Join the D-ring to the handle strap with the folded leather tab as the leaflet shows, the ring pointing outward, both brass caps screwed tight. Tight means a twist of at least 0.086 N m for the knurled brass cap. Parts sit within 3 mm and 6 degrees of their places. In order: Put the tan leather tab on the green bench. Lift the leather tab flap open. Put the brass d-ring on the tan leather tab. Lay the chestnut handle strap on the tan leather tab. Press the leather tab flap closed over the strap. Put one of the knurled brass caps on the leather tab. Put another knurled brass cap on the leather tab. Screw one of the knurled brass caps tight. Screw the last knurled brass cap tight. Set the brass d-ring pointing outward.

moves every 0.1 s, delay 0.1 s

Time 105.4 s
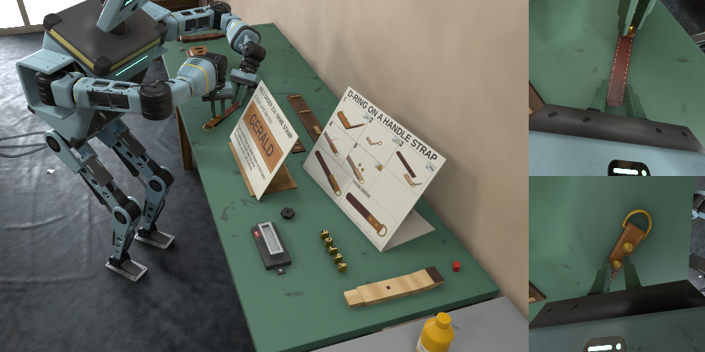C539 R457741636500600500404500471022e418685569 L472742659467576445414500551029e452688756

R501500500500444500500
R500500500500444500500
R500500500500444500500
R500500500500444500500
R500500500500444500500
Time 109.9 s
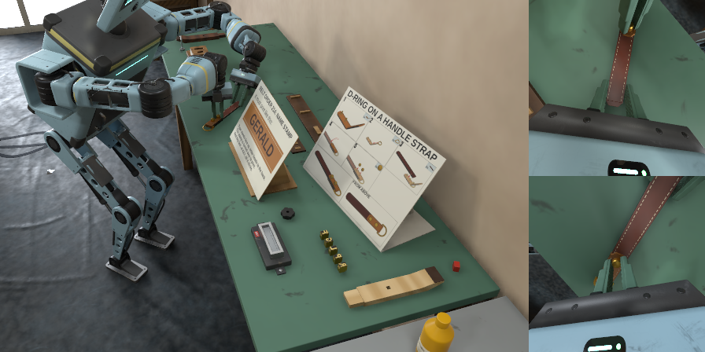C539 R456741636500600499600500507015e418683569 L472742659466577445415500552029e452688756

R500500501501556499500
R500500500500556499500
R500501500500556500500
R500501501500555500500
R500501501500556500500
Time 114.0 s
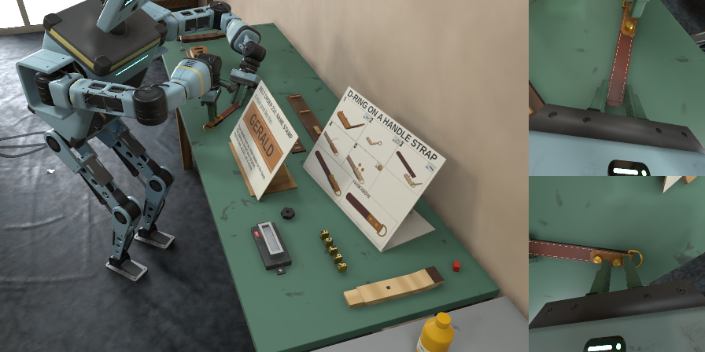C539 R452738628500600500493500400024e416684560 L472742659467576445414500551029e452688756

R500501500500446500500
R500501500500446500500
R500501500500446500500
R499501500500446500500
R499502500500447500500
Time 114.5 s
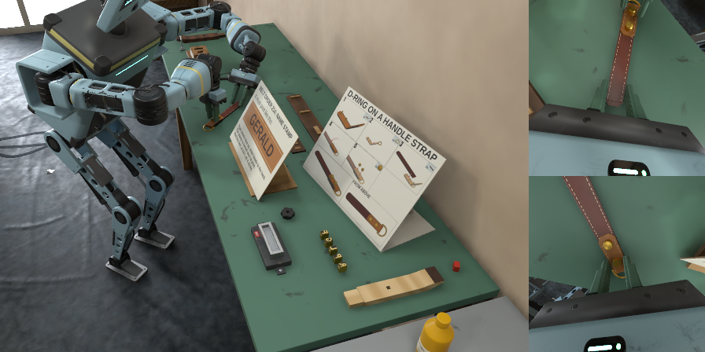C539 R452739629500600500580500441024e416684560 L472742659467576445414500551029e452688756

R500502500500447500500
R500502500500446501500
R500501500500445501500
R500501500500446500500
R500501500500446500500
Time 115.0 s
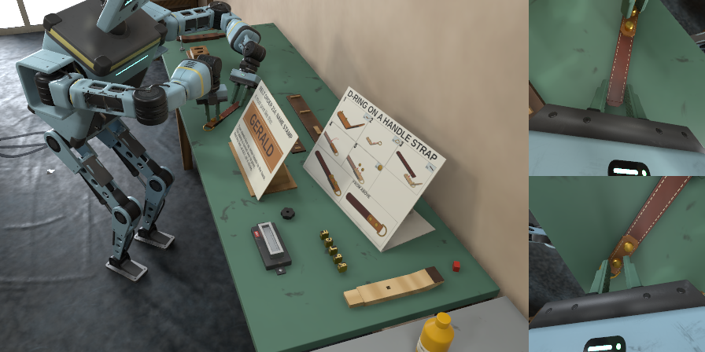C539 R452739629499600500594500535024e416684560 L472742659467576445414500551029e452688756

R500501500500446500500
R500501500500448500500
R500501500500458500500
R500501500500469500500
R500501500500483500500
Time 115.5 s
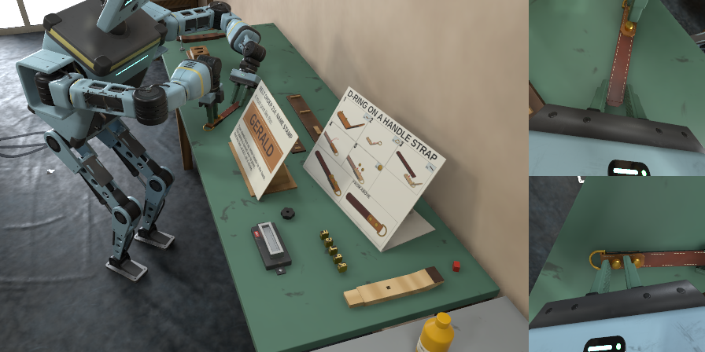C539 R452740629500600500528500596024e416684560 L472742659467576445414500551029e452688756

R500500500500494500500
hold
R500500500500500500476
hold
hold
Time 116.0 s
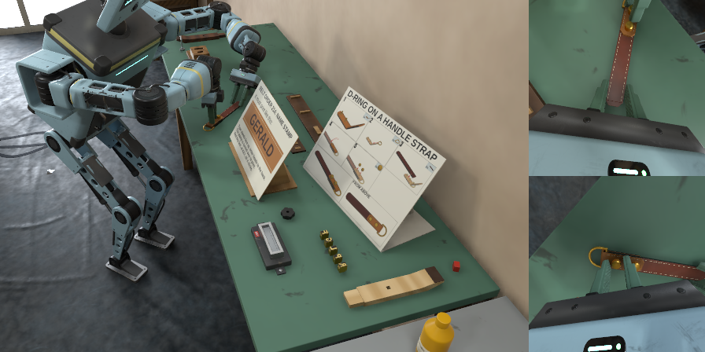C539 R452740629500600500513500599018e416684560 L472742659467576445414500551029e452688756

R500500501
R500500501500504500500
R500500501500523500500e500497500
R500500501500543500500
R500500501500553500500
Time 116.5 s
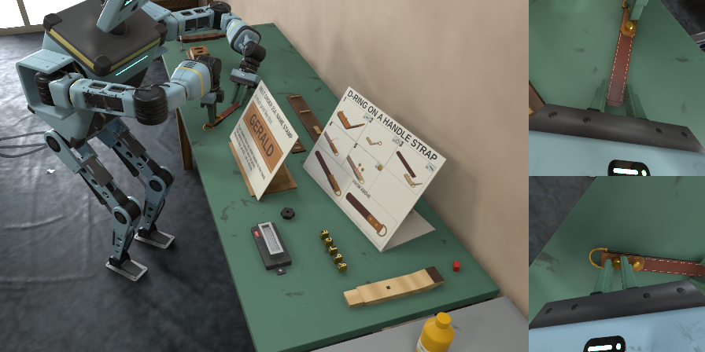C539 R452740629500600500535500594015e416683560 L472742659467576445414500552029e452688756

R500500500500555500500
R500500500500555500500
R500500500500555500500
R500500500500555500500
R500500500500555500500
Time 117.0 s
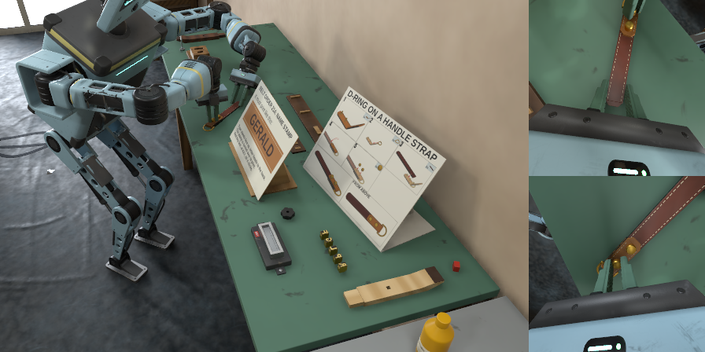C539 R452740629500600500596501530015e416684560 L472742659467576445414500552029e452688756

R500500500500555499500
R500500500500554499500
R500500500500555500500
R500500500500555500500
R499500501500555500500
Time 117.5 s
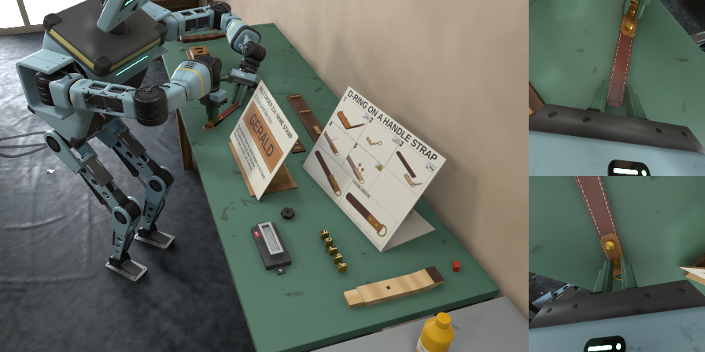C539 R452740629500600500568500427015e416685560 L472742659467576445414500552029e452688756

R499500501500554500500e500498500
R500501500500555500500
R500501500500555500500
R500500500500555500500
R500500500500555500500
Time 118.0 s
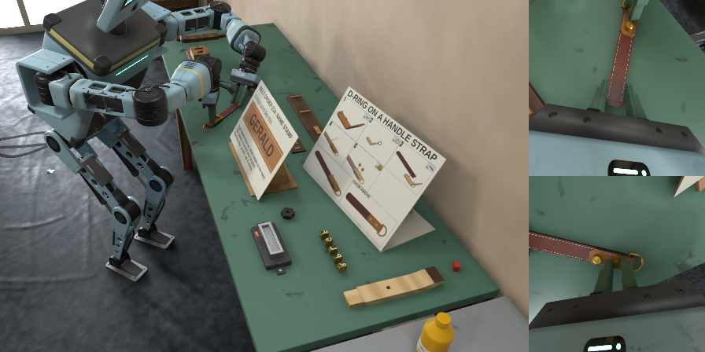C539 R452740629500600500484500401015e416685560 L472742659467577445415500552029e452688755

R500501501500555500500
R500501501500555500500
R500501501500555500500
R500501501500553500500
R500501501500544500500
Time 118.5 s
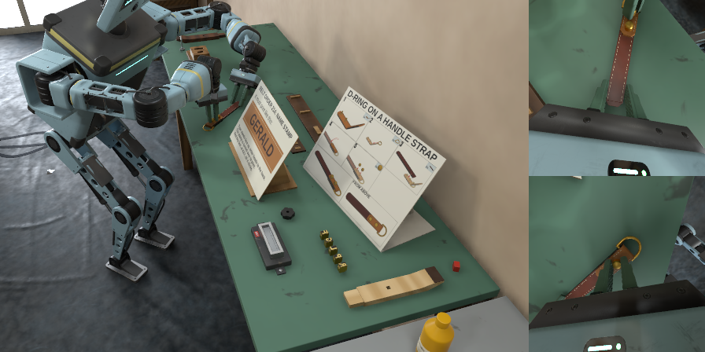C539 R452740628500600500408500462015e416686560 L472742659467577445415500552029e452688755

R500501501500532500500
R500501501500517500500
hold
hold
R500500500500500500500
